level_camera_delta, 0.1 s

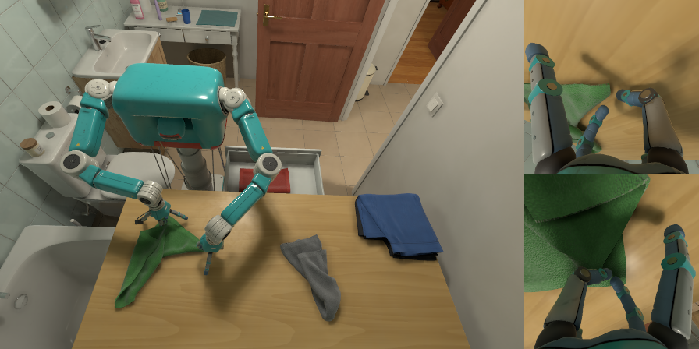R -368 1017 457, 0 100 -2, -5 2 100, 2, tips 0 -9 121, 86 0 116, 0 6 120, -85 0 117. L -169 1000 325, -28 96 0, 96 28 1, 20, tips 0 18 122, 95 0 110, 0 -15 121, -93 0 111. Base. Camera 1881, 4 82 57, 100 -4 0

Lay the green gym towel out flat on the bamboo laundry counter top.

R500495505496497499529t500487502i509500493m500515503r489500492 L499500501500500493510t500504502i501500498m500494503r497500498
